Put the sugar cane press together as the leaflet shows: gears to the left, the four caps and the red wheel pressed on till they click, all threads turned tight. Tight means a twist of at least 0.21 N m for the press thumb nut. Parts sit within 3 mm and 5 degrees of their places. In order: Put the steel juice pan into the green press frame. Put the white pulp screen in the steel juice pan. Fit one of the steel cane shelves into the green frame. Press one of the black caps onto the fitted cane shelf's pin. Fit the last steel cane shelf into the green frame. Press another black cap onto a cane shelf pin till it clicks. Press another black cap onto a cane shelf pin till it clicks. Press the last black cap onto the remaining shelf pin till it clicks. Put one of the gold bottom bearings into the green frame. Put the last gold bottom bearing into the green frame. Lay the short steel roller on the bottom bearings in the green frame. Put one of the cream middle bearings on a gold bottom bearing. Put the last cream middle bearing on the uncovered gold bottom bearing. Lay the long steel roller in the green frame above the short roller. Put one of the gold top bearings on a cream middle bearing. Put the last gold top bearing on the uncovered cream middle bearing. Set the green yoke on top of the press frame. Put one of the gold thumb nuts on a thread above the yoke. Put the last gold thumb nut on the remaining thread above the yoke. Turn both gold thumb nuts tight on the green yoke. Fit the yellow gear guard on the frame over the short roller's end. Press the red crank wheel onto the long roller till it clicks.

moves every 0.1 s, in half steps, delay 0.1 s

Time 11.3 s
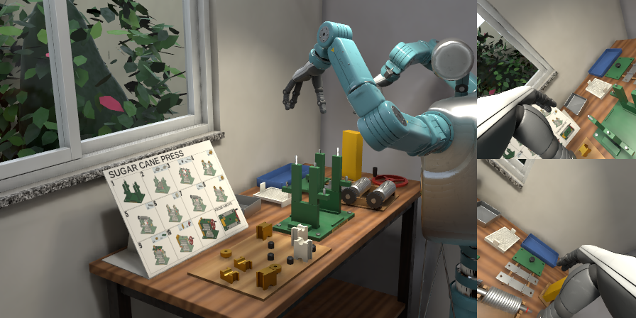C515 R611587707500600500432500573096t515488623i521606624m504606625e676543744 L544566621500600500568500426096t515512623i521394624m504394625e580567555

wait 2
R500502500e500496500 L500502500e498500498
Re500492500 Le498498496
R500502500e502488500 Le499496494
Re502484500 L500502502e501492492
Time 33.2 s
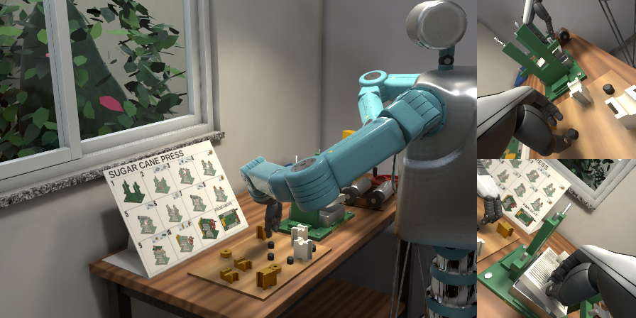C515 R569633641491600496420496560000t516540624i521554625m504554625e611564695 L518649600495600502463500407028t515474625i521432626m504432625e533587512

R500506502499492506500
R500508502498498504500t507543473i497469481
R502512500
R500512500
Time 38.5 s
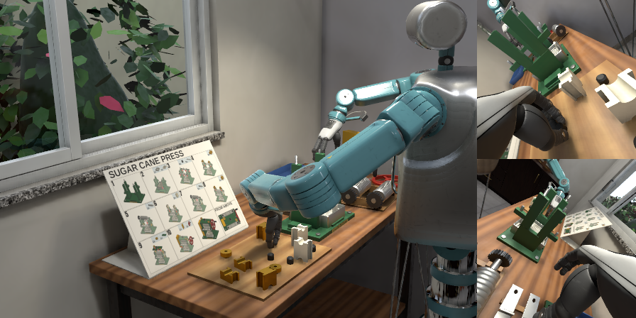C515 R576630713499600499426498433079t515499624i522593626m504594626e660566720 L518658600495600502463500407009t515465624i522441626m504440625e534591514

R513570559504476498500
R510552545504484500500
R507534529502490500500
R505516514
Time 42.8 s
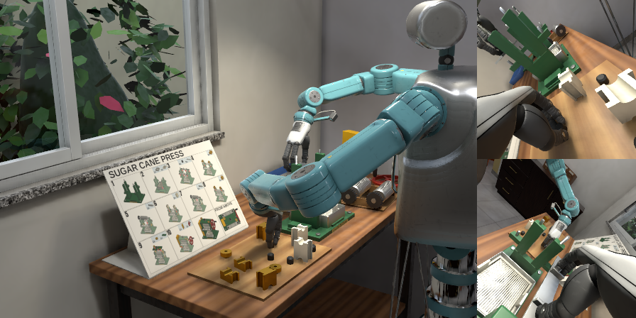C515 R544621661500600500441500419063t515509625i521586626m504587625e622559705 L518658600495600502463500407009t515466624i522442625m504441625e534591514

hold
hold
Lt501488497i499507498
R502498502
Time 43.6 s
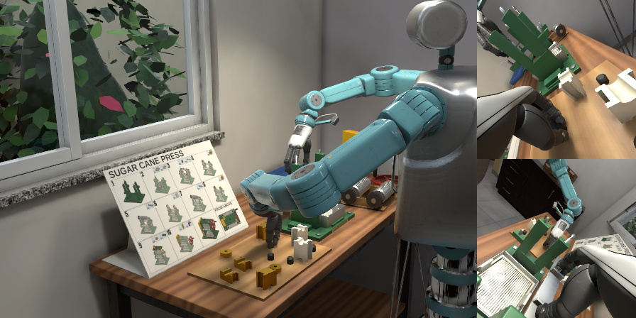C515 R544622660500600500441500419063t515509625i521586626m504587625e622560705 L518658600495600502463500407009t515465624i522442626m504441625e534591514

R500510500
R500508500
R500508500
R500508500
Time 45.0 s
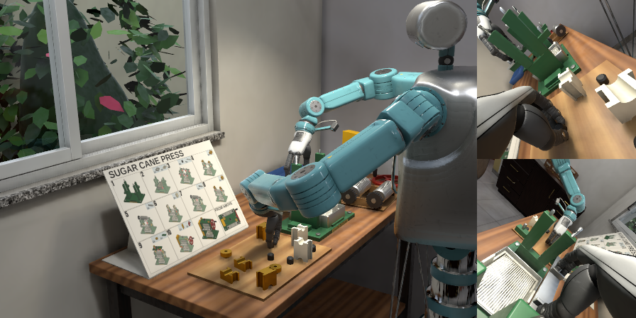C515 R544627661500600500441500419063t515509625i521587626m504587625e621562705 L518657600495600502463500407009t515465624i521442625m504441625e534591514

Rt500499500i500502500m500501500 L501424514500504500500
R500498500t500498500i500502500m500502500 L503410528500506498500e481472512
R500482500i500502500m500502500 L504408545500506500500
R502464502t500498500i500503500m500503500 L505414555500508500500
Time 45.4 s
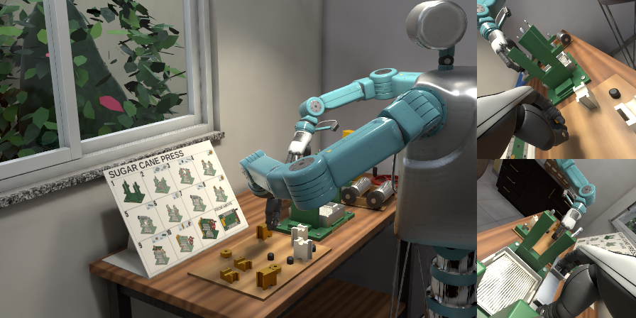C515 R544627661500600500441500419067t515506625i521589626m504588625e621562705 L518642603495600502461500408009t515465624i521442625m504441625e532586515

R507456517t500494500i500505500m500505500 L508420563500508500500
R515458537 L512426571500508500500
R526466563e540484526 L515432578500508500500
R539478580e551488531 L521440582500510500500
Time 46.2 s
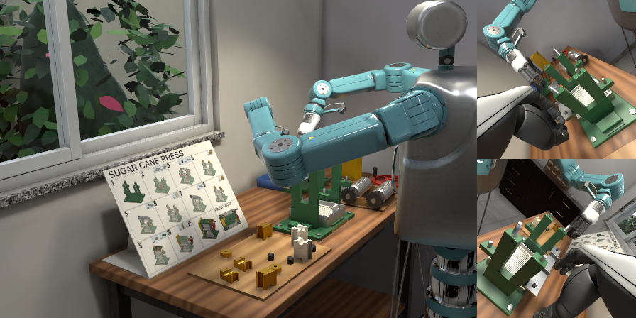C515 R555617682500600500441500419079t515500625i521594626m504594625e637559714 L526614635496600502448500414009t515465624i521442625m504441625e522583546

R557546574e553520517 L534524541502512500500
R558550570e549522515 L524530522500510500500
R558554568e551526511 L511530509
R558556566e545526508 L504526502502502500500
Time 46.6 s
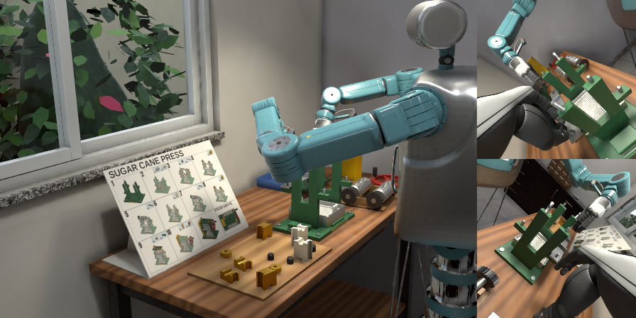C515 R568626698500600500441500419080t515499625i521594626m504594625e649564718 L533618644496600503441500419009t515465624i521442625m504441625e524586557

R563558560e544524506 L500516500
R565560556 L500506498
R562554552
R556548543
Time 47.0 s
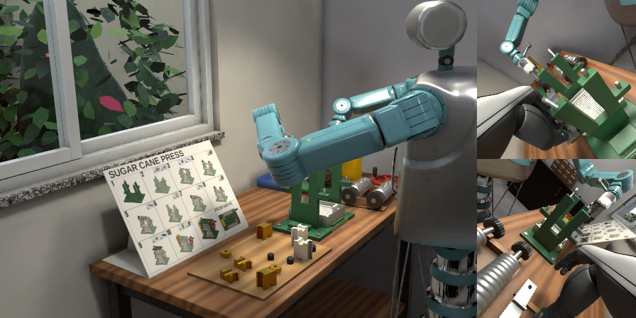C515 R581639712500600500441500419080t515499625i521594626m504594625e659570719 L533622645496600504440500420009t515465624i521442625m504441625e524587556

R541536530 L500500500
R524522518
R511508509
R504502502
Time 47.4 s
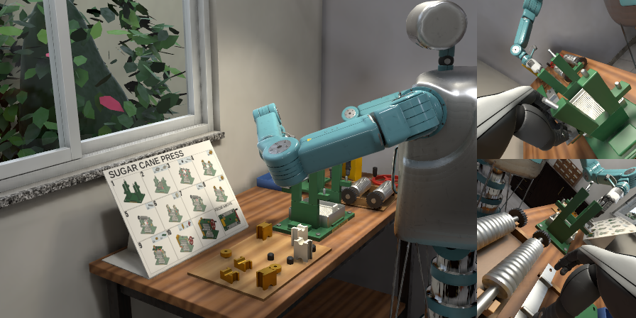C515 R590647719500600500441500419080t515499625i521594626m504594625e664573719 L533622645496600504440500420009t515465624i521442625m504441625e524587556

hold
hold
R498522500 L500502500498500500500
R498542500500502500500t500502500i500499500m500497500 L500506498
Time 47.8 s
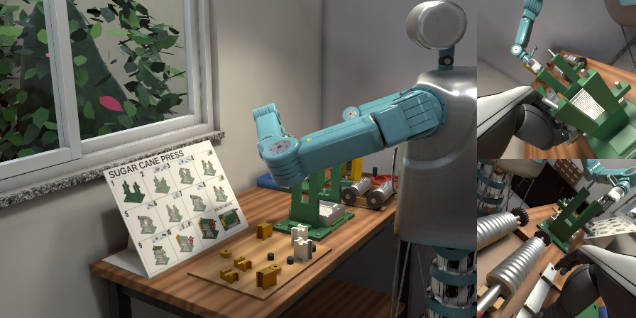C515 R591647719500600500441500419080t515499625i521594626m504594625e664573719 L533622645496600503440500420009t515465624i521442625m504441625e524587556

R500546500t500507500i500493500m500491500 L500510498
R500536500t500511500i500490500m500488500e486512497 L500514500
R500520500t500510500i500490500m500495500 L500514500
R500506500t500503500i500497500m500501500 L500514500
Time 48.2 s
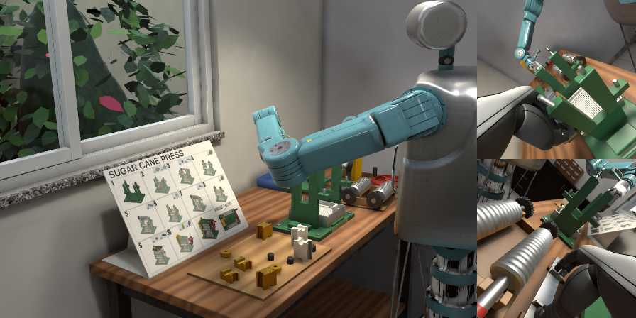C515 R591656719500600500440500420065t515506625i521586626m504586625e662577718 L533625645496600503440500420009t515465624i521442625m504441625e525588556

Ri499500500m500498500 L500514500
Rt500508500i500496500m500495500 L500514500
Rt500515499i500492499m500493499 L500514500
Rt501515499i500491499 L500514500t501489496
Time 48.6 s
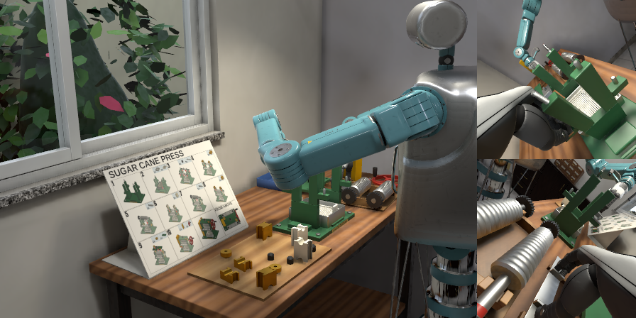C515 R591656719500600500440500420064t515507625i521586626m504586625e662577718 L534627645496600503440500420009t515465624i521442625m504441625e525589556

Rt501516499i500490499m500492499 L500516500t501487496i499508497m501504498
Rt501516499 L500516500t501486495i499509497
Lt502485495
hold
L500508500
L500504500
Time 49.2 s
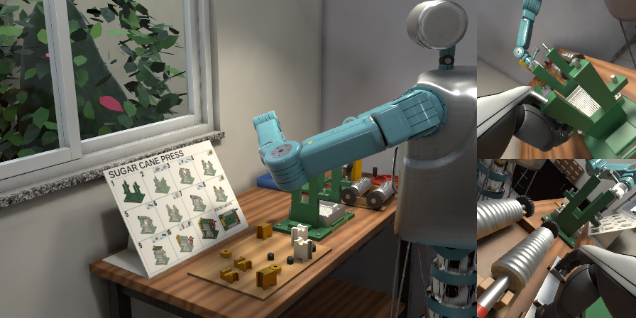C515 R591656719500600500440500420063t515507624i521585625m504585625e662577718 L534627645496600503440500420008t514466624i521443625m504442624e525590556

L500498500
L500494500
L500494500
Lt502490497i499506498m500503499
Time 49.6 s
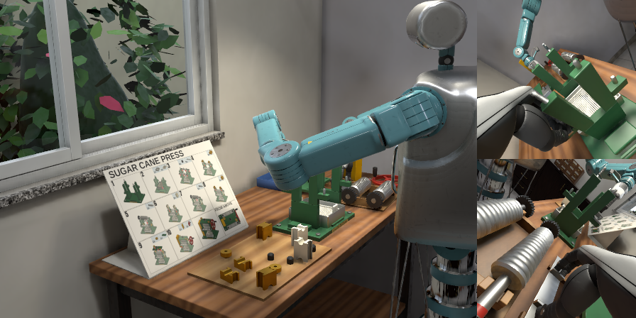C515 R591656719500600500440500420063t515507624i521585625m504585625e662577718 L533627645496600503440500420009t514465624i521442625m504441625e525589556

Lt502488496i499507497m500504498
Lt502487496i499509497m500505498
L500500500t502485495i500510496
hold
hold
hold
L500500500
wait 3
R500496500 Lt502486496i498508497
R500474500 L500496500t501493498i499504499m500502499
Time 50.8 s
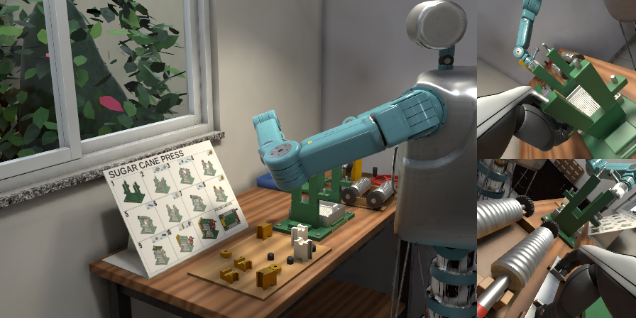C515 R591656719500600500440500420063t515507624i521585625m504585625e662577718 L533627645496600503440500420008t515465624i522443625m504441625e525590556

R502448498 L502494500t500501500i501500500m500499500
R507430485 Li501499500
R513420465 L500492500t500499500i500501500
R519420444 L500478500t500499500i500500499
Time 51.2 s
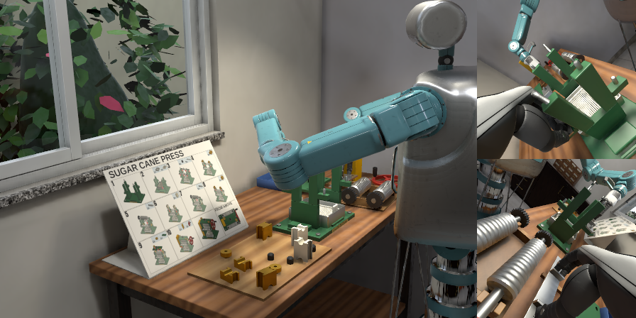C515 R592645717500600500440500420063t515507624i521585625m504585625e666573719 L533626645496600503440500420012t515467624i522441625m504439625e525589556

R523428428e544462502 L496464498t500501500i500499500m500499500
R524438418e540464500 L479458486t500507500i500492500m500492500
R522446414 L458460472i499491501
R518450409 L444476449t500506500i499493500
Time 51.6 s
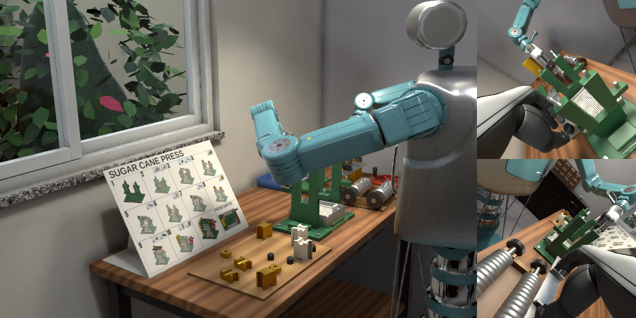C515 R597630701500600501440500420063t515507624i521585625m504585625e676565719 L530619643496600503440500420019t515470625i522437625m504435625e524586556

R515452405 L442494428
R509454402 L450514413
R501456404 L460532406
R493458403 L473548403
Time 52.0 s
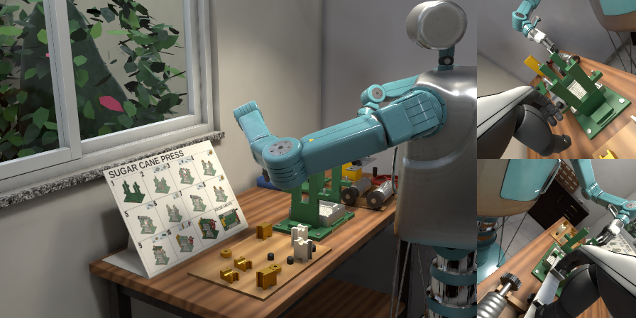C515 R599620680500600501440500420063t515507624i521585625m504585625e680561719 L519619627496600503440500420027t515474624i521432625m504431625e523585544

R485462402e447478505 L483556404
R473466403e425472503 L491560405
R460472408 L494560407
R446480413 L500564408
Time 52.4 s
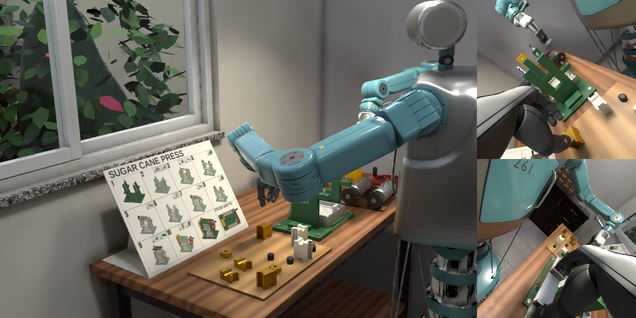C515 R595613660500600501440501420063t515507624i521585625m504585625e669557720 L516631606496600503440500420028t515474624i521432625m504431625e527586525

R435490420 L502566410
R426504431e390490474 L502560416
R423518443 L505552424
R435530464 L505538446500500500500
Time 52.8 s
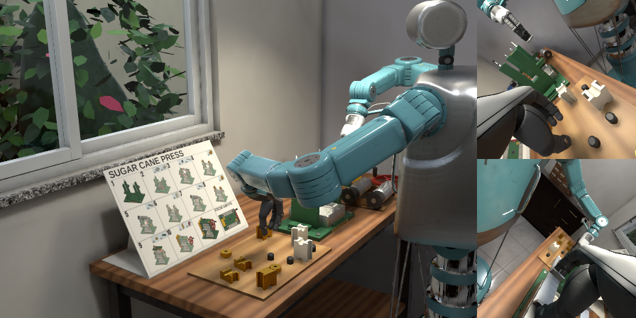C515 R580612643500600500440501420063t515507624i521585625m504585625e644554716 L516644587496600503440500420028t515474624i521432625m504431625e534584509

R453538486 L503524468
R472538501 L501510486
R483530507
R493516505 L500500500
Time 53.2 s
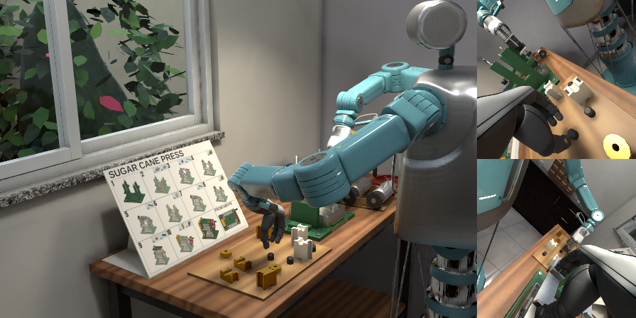C515 R571620640500600500440500420063t515507624i521585625m504585625e633558712 L516649581496600503440500420028t515474624i521432625m504431625e537582504

hold
R500500502
hold
hold
R498500502500498502500
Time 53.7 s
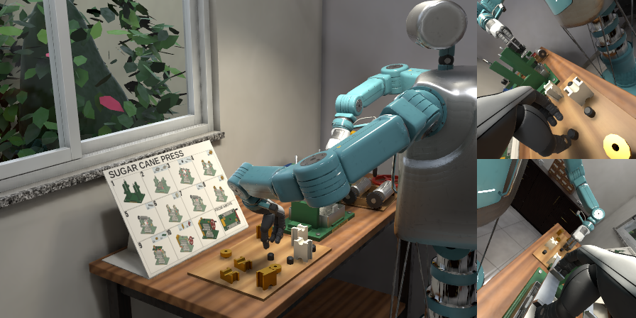C515 R571621641500600500440500420063t515507624i521585625m504585625e632559712 L516649581496600503440500420028t515474624i521432625m504431625e537582504

R496502504500498504500
R498504504
R500506502
R500508500
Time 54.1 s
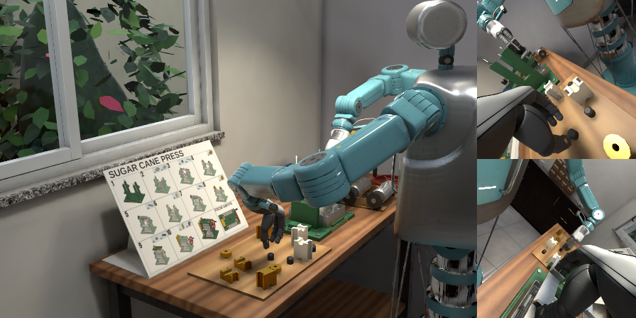C515 R570622641498600500441499419063t515507624i521585625m504585625e633560712 L516649581496600503440500420028t515474624i521432625m504431625e537582504

R500510500
R500510500
R500510500
R500510500
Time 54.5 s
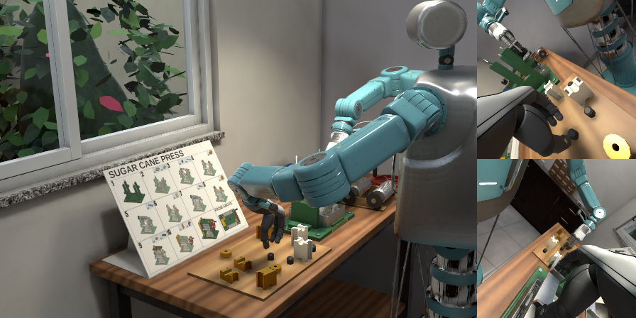C515 R570625641498600500441499419063t516507624i521585625m504585625e633561712 L516649581496600503440500420028t515474624i521432625m504431625e537582504

R500510500
R500508500
R500508500
hold
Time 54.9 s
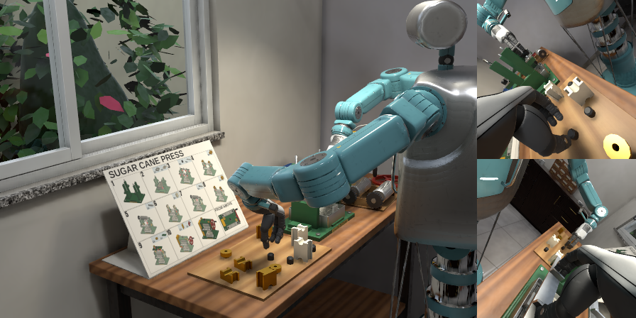C515 R570627641498600500441499419063t516507624i521585625m504585625e633563712 L516649581496600503440500420028t515474624i521432625m504431625e537582504

Rt499516499m501492499
hold
hold
R502502500t499508500i500495500m500496500 L500522500
Rt501500500i499500500m499500500 L500542502t501496500i500502500m500503500e497514510
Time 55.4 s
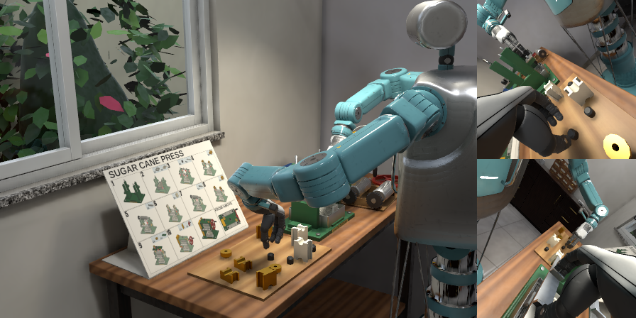C515 R570627641498600500441499419063t516507624i521585625m504585625e632563712 L516649581496600503440500420028t515474624i521432625m504431625e537582504

Rt500499500i500501500m500501500e500494500 L498544502t501494500i500504500m500505500
R500496500t500498500i500502500m500502500 L498534502i500504500m500505500
R500472500t500498500i500502500m500502500 L502520498t500495500i500504500m500505500
R500444502500502502500t501500500i501500500m500500499 Lt500496500i500504500m500505500
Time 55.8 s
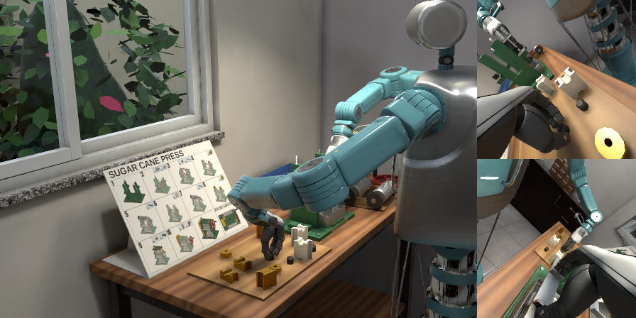C515 R570627641498600500441499419067t515505624i521587625m504587625e632562712 L516658581496600503440500420018t515469624i521436625m504436625e537585506

R499422510500514500500t500501500i500501500m500499500 Lt500496500i500504500m500505500
R500412522500526498500t500502500i500500501m500499500 Lt500496500i500505500m500505500
R503414536500534500500i499500500e539442512 Lt500501500i500505500m500500499
R505424553500538500500i500499500 Lt500495498i500502499m500502499
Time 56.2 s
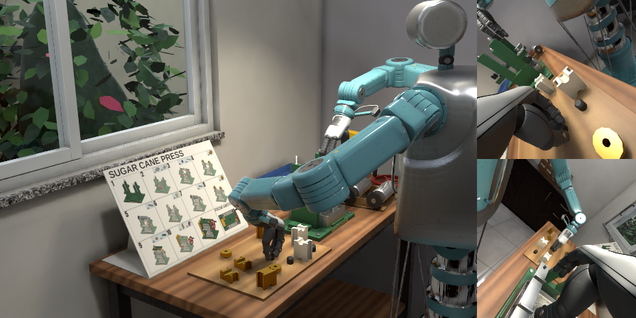C515 R570609645498600500431499428067t516506624i521588626m504587625e636554713 L516658581496600503440500420012t515467625i521440626m504441626e537586506

R510444563500540498500m500501500 Lt501488496i499504498m500503498
R516462570498540498500t499500500 Lt501486496i499504498m500504499
R523484572498540500500 Lt501489497i499505498
R529502573500540500500 Li500506498m501505498
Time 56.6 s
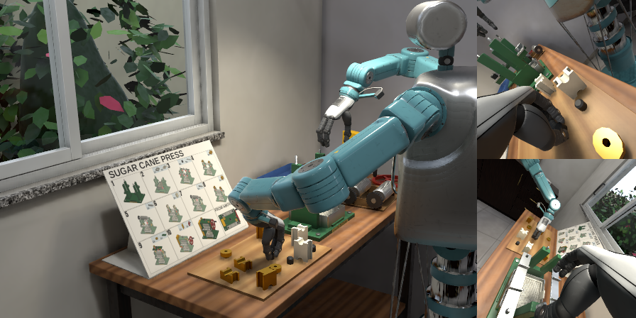C515 R573599658499600500413499452066t515506624i521587625m504588625e648546716 L516658581496600503440500420009t516464624i521440625m503440626e537586506

R536522572500538498500 Lt500491497i500507498
R538536572500538498500e568516508
R542548568500540498500
R546556565500540498500
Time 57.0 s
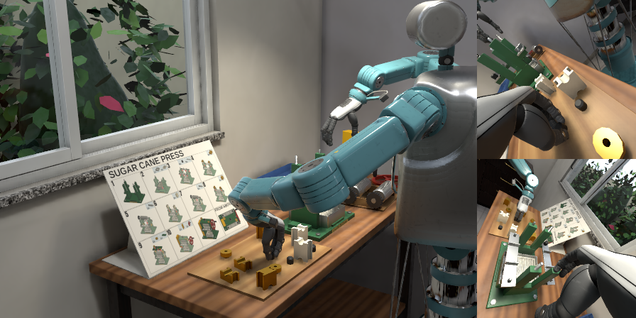C515 R581604674499600500402499479066t515506624i521587625m504588625e664549719 L516658581496600503440500420009t516465624i521440625m504440626e537586506

R551566561500538498500
R551570557502538500500
R552572551502540500500
R552574545500540498500
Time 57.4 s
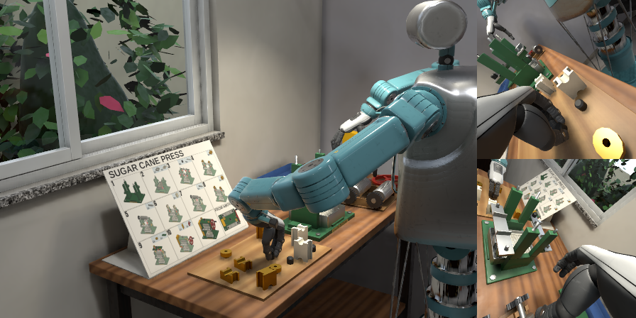C515 R592618687499600500400499509066t515506624i521587625m504588625e678557719 L516658581496600503440500420009t516465624i521441625m504440625e537586506

R553572539500540498500
R553568535500538498500
R552560529500538500500
R548552523500536500500
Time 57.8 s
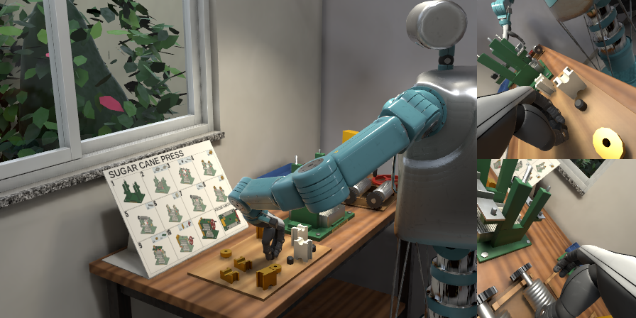C515 R603633695500600499407501537066t515506624i521587625m504588625e689564717 L516658581496600503440500420009t516465624i521441625m504440625e537586506

R535538515500528500500
R523524510500518498500
R512512503500508498500
hold
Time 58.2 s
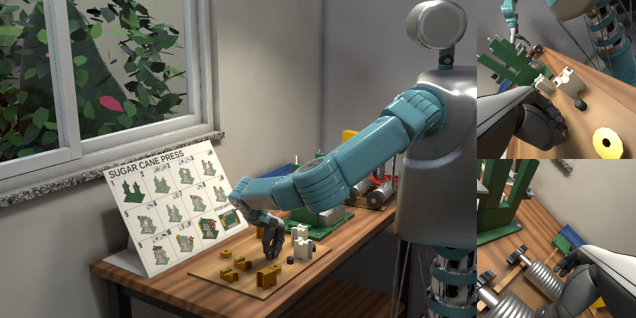C515 R610641698501600499416501554066t515506624i521587625m504588625e693567715 L516658581496600503440500420009t516465624i521441625m504440625e537586506

hold
R500500500
L500496502
L500472502
L497446506
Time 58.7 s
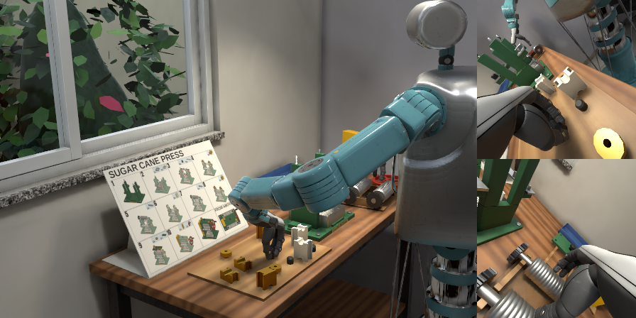C515 R610641698501600499416501554066t515506624i521587625m504588625e693567715 L516655581496600503440500420009t516465624i521441625m504440625e537585506

L498426524
L500416544
L500416564
L503424577
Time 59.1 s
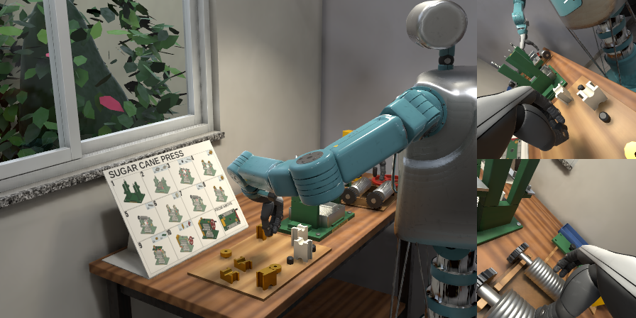C515 R610641698501600499416501554066t515506624i521587625m504588625e693567715 L516640588495600503440500420009t515465624i521441625m504440625e535582507

L504432583
L508436587
L512442591e469502577
L515446594
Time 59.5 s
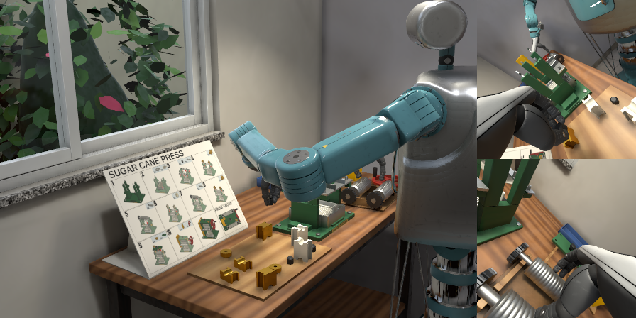C515 R610641698501600499416501554066t515506624i521587625m504588625e693567715 L518626606496600503440500420009t515465624i521441625m504440625e529584520

L517450594
L521452594
L527456595
L531462597
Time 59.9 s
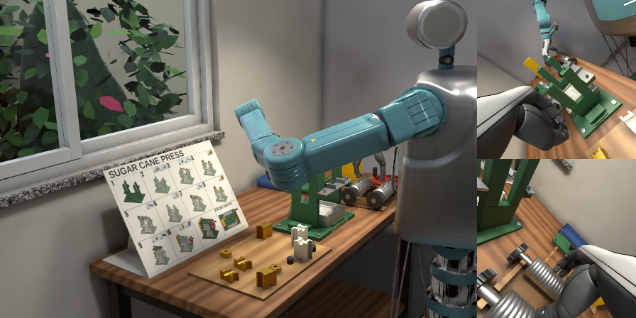C515 R610641698501600499416501554066t515506624i521587625m504588625e693567715 L522615627496600503440500420009t515465624i521441625m504440625e523584539

L537466596
L541470596t501490497
L548478595t501488496i499507497e508482587
L554484591t501490497i499506498e512482583
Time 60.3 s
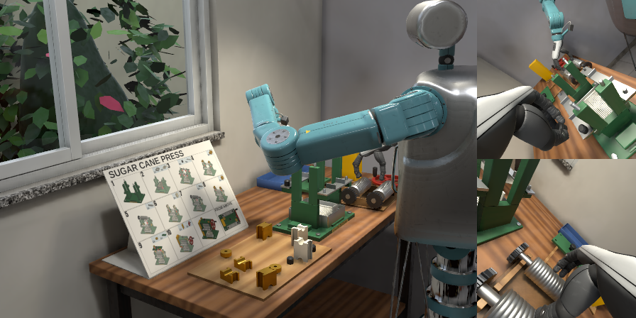C515 R610641698501600499416501554066t515506624i521587625m504588625e693567715 L530608648496600502440500420009t515465624i521441625m504440625e523581559

L560494588t501488496i499507497m500506497
L567506584t502487496i499508497
L571522575t502486495
L573536563
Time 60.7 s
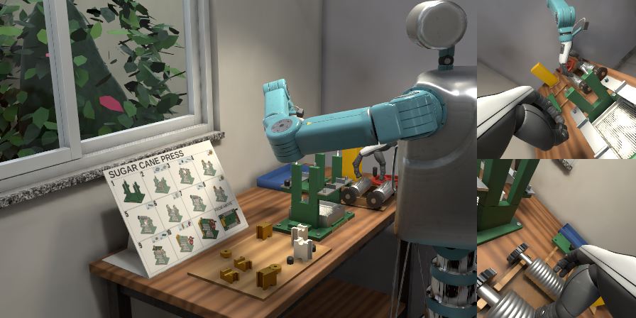C515 R610641698501600499416501554066t515506624i521587625m504588625e693567715 L544608666496600502440499420009t516465624i521441625m504441625e527579578

L560550546
L544556528
L523550512
L508536503t500491497i500506498m501504498
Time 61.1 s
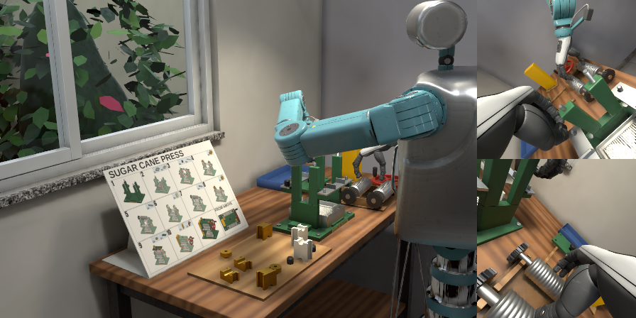C515 R610641698501600499416501554066t515506624i521587625m504588625e693567715 L556619675496600502440500420008t516464624i521441625m504441625e533584587

L502520500
hold
hold
hold
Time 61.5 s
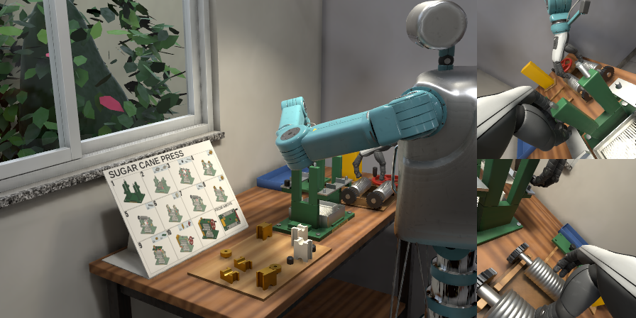C515 R610641698501600499416501554066t515506624i521587625m504588625e693567715 L556622675496600503440500420009t516465624i521441625m504441625e534586586

L500502496
L500506496
L498510498
L498512498
L500514500
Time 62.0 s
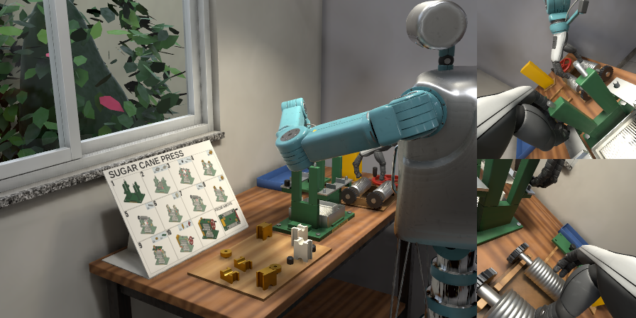C515 R610641698501600499416501554066t515506624i521587625m504588625e693567715 L556623675496600503440500420009t516465624i521441625m504441625e534587586

L500514500
L500516500t500489497i499507498
L500514500t501488496m500506498
L500512498t501491497i500505498m500504499
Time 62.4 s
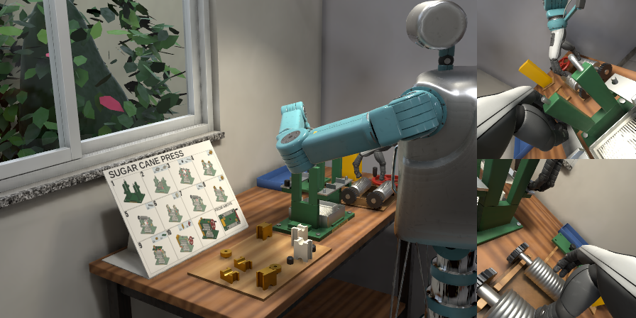C515 R610641698501600499416501554066t515506624i521587625m504588625e693567715 L556626675496600503440500420009t515465624i521441625m504440625e535589585

L500512498
L500514500t501489497i500506498m500505499
L500516500t501488496i499507498
Lt501486496i499508498m500505498
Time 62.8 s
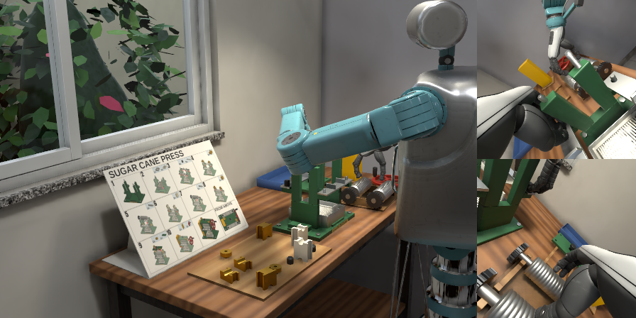C515 R610641698501600499416501554066t515506624i521587625m504588625e693567715 L556627675496600504440500420009t515465624i522441624m504441625e535589585

L500514498
L500508498m501505498
L500502498e496494498
L500498498
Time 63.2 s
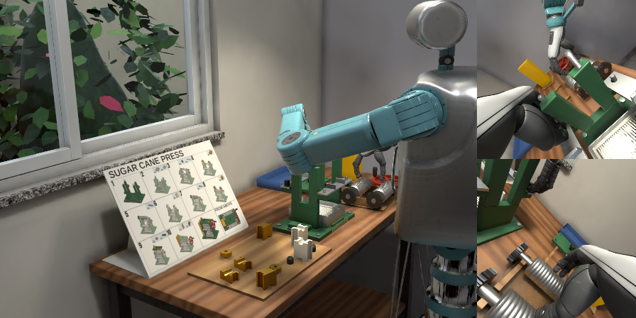C515 R610641698501600499416501554066t515506624i521587625m504588625e693567715 L556627675496600503440500420008t515465624i521442625m504441625e535589585

L500494498
hold
L502494500
hold
hold
L500500500
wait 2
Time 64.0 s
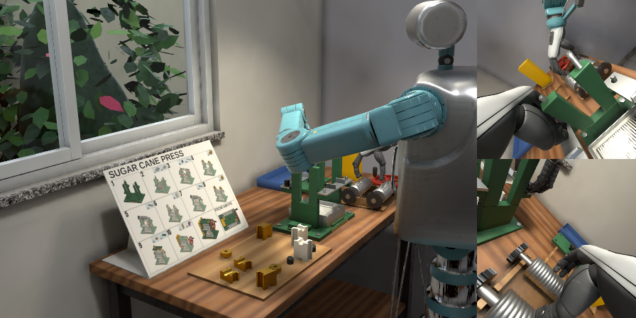C515 R610641698501600499416501554066t515506624i521587625m504588625e693567715 L556627675496600503440500420008t515464624i521441625m504441626e535588585

hold
L500498498t501492497i500505498m500504498
L500496498t500499500i500501500m500501500
L502494500t500501500i500499500m500499500
Lt500501500i500499500m500498500
Lt500501500i500498500m500498500
